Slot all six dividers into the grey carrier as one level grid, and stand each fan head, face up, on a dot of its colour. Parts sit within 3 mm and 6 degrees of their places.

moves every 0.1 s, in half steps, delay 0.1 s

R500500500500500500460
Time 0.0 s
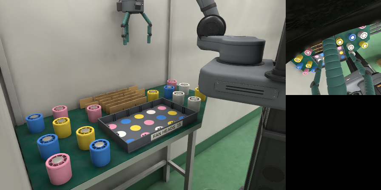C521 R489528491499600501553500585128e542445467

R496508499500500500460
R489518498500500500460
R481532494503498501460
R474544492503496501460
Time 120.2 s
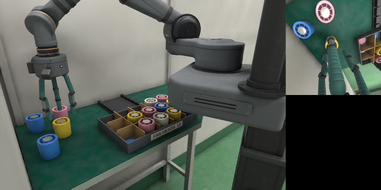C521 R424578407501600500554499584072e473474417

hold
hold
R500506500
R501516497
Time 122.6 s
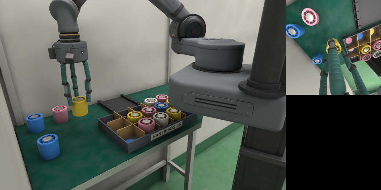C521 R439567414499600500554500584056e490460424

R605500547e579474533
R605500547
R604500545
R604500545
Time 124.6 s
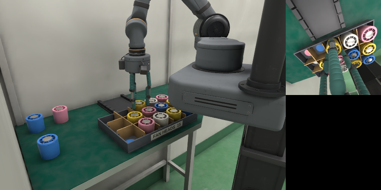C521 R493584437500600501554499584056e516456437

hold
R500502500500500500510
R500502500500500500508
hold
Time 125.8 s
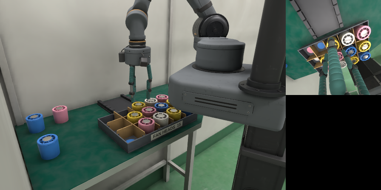C521 R493576438499600501554500584064e523449437

R562490566e567494528
R572494577e565500531
R576498580e563500531
R574500581e555500532
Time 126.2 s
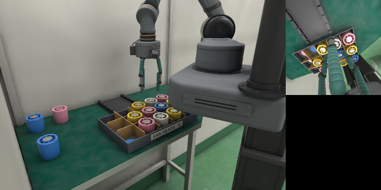C521 R503571448499600501555500584072e537448443

R574502581e553502533
R574500581
R576500582499500498500
R576500582
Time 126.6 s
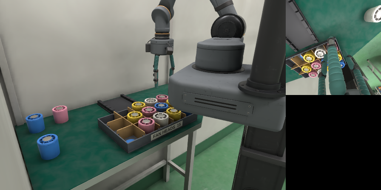C521 R522571468499600500555500584072e549448450

R574500583
R574500581
R574502583
R574506583
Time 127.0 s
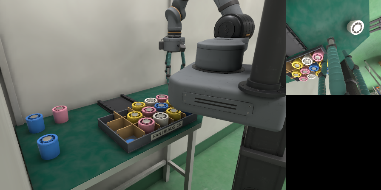C521 R538571485499600499555501584072e558449458

R571514579
R564520571502500499500
R545526552e513520546
R525528530
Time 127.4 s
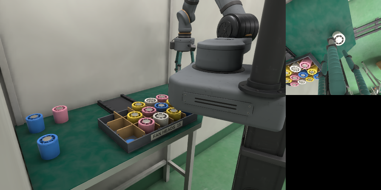C521 R554573502499600499555501584072e566453468

R506520513
hold
R500500500
hold
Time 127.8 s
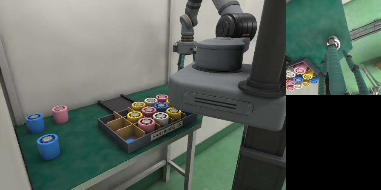C521 R557577506500600500555500584072e567456473

R498502501
R500508500
R503518501
R503522503
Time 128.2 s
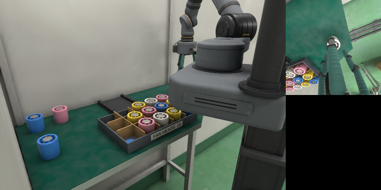C521 R557578506500600500555500584072e566456473

R501524504
R501526502
R500526500500500500479
R500518500
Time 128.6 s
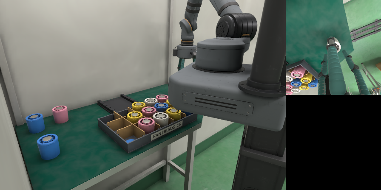C521 R557583506500600500555500584072e566459477

R500508500
hold
hold
hold
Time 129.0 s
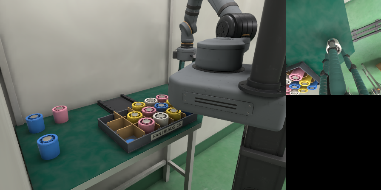C521 R557586506500600500555500584056e565461478

R500496500500500500493
R500480500500500500504
R499460498
R496444493
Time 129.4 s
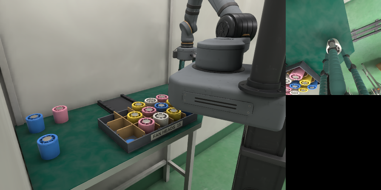C521 R557584506500600500555500584056e566460477

R489436485
R475440470
R461452454
R448466433
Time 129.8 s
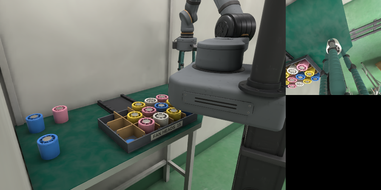C521 R555571503500600501555500584056e566452468

R438478422
R434490417
R433496413
R433500413e474494460
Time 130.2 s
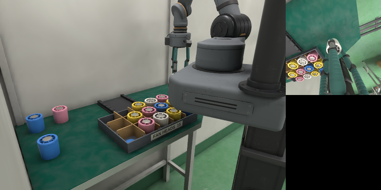C521 R542566487500600501555499584056e561446456

R433500413e478502461
R435500412e475502464
R433500413e472502467
R429502414e468506467
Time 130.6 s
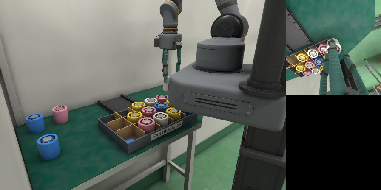C521 R528566468500600501555499584056e555444447

R430502412
R432500411
R431500414
R429500414
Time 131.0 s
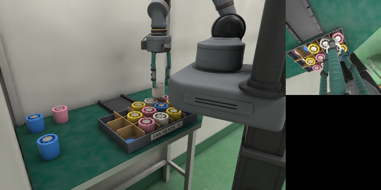C521 R513566450500600501555499584056e547445440

R430500412
R432502411
R430502412
R431500414
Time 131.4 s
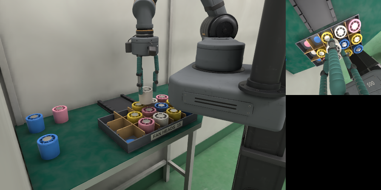C521 R499566431500600501555500584056e535447433

R431500414
R433502415
R438502422
R452500440
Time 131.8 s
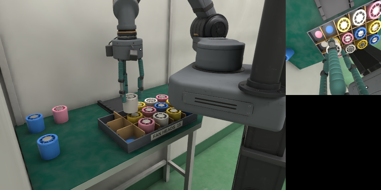C521 R484566413500600500555500584056e523450425

R468500460
R485500480
hold
R500500500
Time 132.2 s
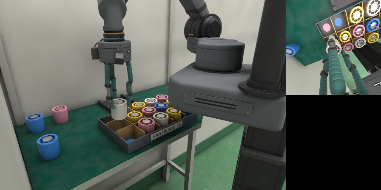C521 R476566403500600500555500584056e516453420

hold
R500504500
R500520500502500499500
R500540500
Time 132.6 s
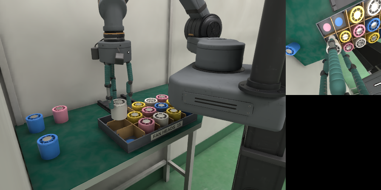C521 R476567403499600499555501584056e516453420

R500558500
R500566500
R501560502501498502500
R501546502
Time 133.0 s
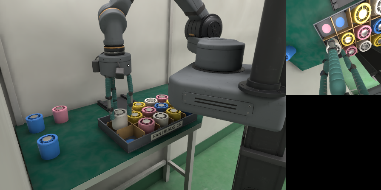C521 R476578403500600500555500584056e510459417

R500526500
hold
hold
R499502498500500500510
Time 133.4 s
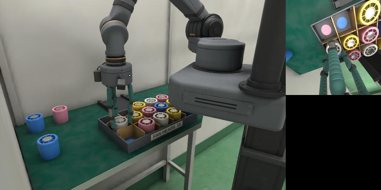C521 R476584403499600501554500584056e507462416

R499502498500500500508
hold
hold
R500496500
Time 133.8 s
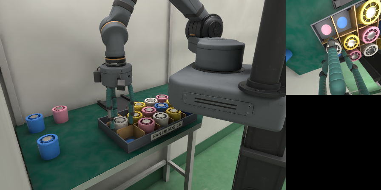C521 R476585403499600501554500584064e507462416

R500480500
R498464501
R492458503
R482462504500500500508
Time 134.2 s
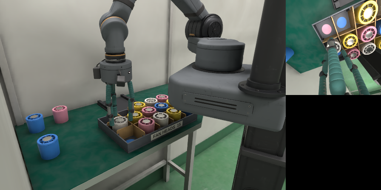C521 R476581403499600501554500584064e509460417

R454472507
R426486512
R406496517e446528510
R398498517
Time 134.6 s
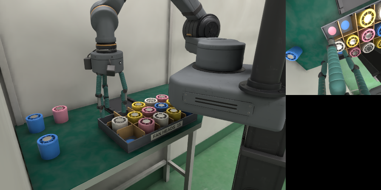C521 R467574405499600500554500584072e506459419

R396498518498500501500
R396500516
R394502517
R396502516
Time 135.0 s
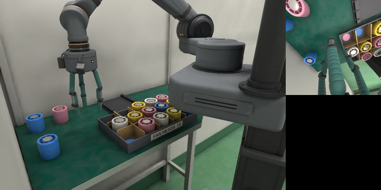C521 R445574409500600499554500584072e491466421

R396500518
R396500518
R396502518
R396504516
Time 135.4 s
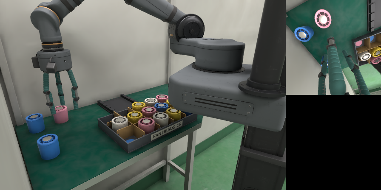C521 R423574413500600499554500584072e475475421

R398508516
R406510515
R430516513
R456518508
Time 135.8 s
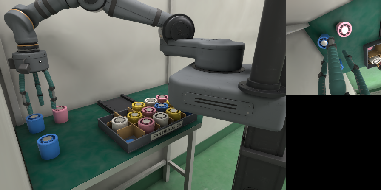C521 R402575416500600499554500584072e458487419

R480510505
R494502502499500503500
hold
hold
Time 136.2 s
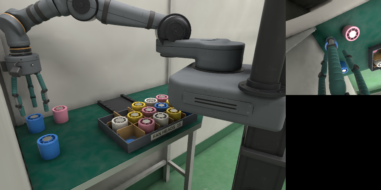C521 R396578417500600499554501584072e454492418

hold
hold
R498500501
hold
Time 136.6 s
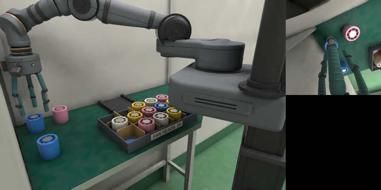C521 R396578417499600499554501584072e454492418

hold
hold
R496508495
R494516494
R493520492
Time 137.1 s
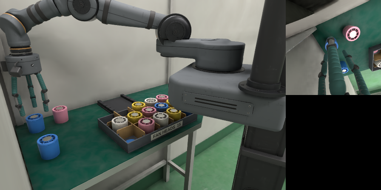C521 R396578417499600499554501584072e453492418

R494522496501500502500
R495524497
R498526501500500500479
R498518501
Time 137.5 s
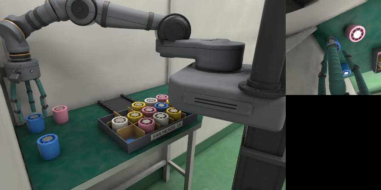C521 R394583416499600499554501584072e452496417

hold
R501502497
R502500499
hold
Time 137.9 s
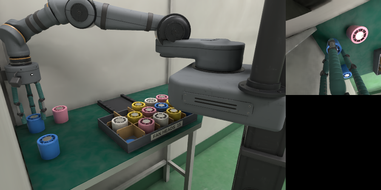C521 R394586416499600499554501584057e452497417

R500496500
R500480500
R500460500
R509442501e514466504
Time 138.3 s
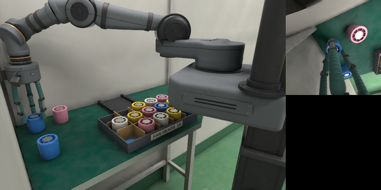C521 R394585416499600499554501584056e452496417

R520434504e524454509
R544440506e544442517
R566452509
R590468512
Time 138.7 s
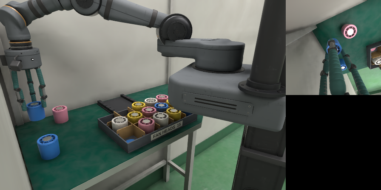C521 R399571416498600499554501584056e458486419

R604480515497502499504
R611490515
R613496515499500498500
R612500513
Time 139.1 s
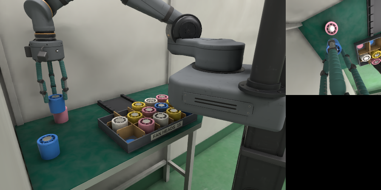C521 R420566419497600499555503584056e476472425

R612500513
R611500515
R611500515
R611498515
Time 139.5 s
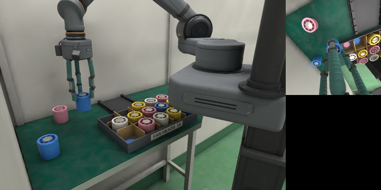C521 R444566422497600499554502584056e495462429

R611498515
R608500514
R600502515497500499500
R577502510
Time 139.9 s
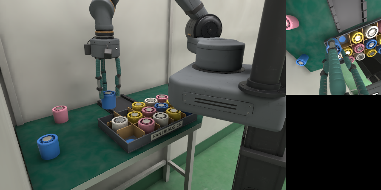C521 R467566425497600499554502584056e513454431

R553500507
R524500502
R506502500
hold
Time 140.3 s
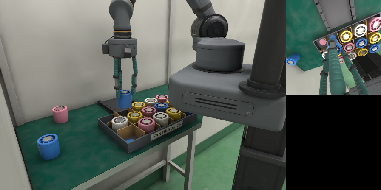C521 R480567427497600498554503584056e522450433

hold
R499518503502500499500
R499542503e479526494
R499560503502500499500
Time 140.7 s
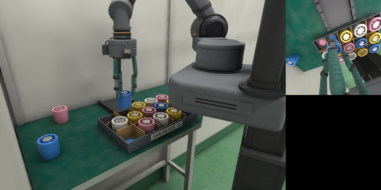C521 R479567427498600498554503584056e520451432

R501566502
R500560500
R502546499
R502524499
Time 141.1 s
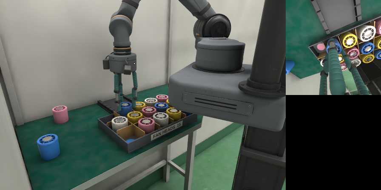C521 R479580427499600499554501584056e513459431

hold
R500502500
hold
R500502500500500500510
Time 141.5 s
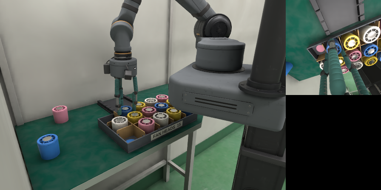C521 R479585427498600499554502584056e511461431

R500502500500500500508
hold
hold
R500496500
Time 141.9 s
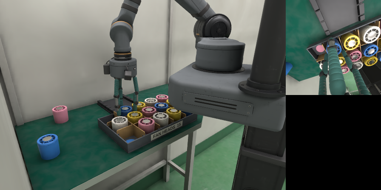C521 R479585427499600499554501584064e511461431

R500482500
R498466501
R494458500
R484460501500500500508
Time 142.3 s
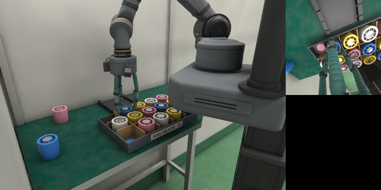C521 R479581427498600499554502584064e513459431

R455472505
R427484508
R408494508501500497500
R399498509
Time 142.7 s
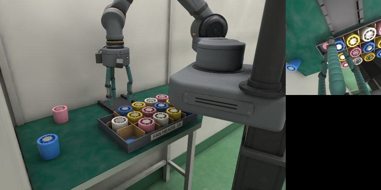C521 R471575428498600499554502584072e511457432

R398500509
R396500510
R396502512
R396502512
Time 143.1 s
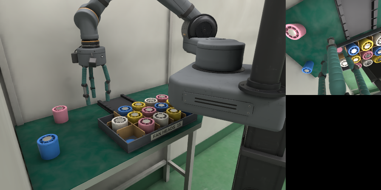C521 R449574430500600499554501584072e495464433

R396502510
R396502510502500499500
R400506511
R408512508e437558494
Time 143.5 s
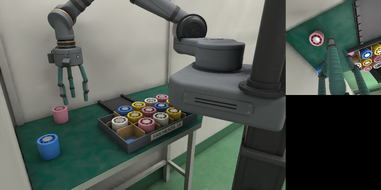C521 R427574433501600500555500584072e478473433

R432516506e454546494
R460516505e472534497
R480510503e489512498
R494504502e500502500
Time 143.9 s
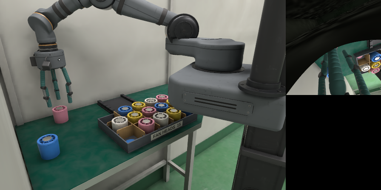C521 R412577434501600500555499584072e466483432

hold
hold
R500508500
R499518498
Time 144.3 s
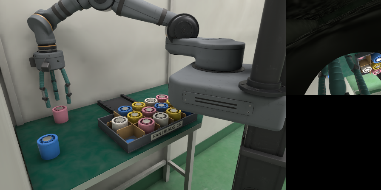C521 R411578434500600500555500584072e466484432

R501522497
R501522497
R500524500
R500524500500500500479
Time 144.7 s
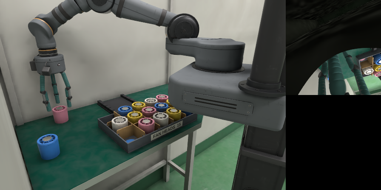C521 R411582434500600500555500584072e465486432

R500516500
R500508500
hold
hold
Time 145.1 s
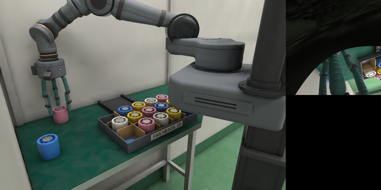C521 R411586434500600500555500584062e464488432

hold
R500496500
R500480500500500500493
R502462499500500500504
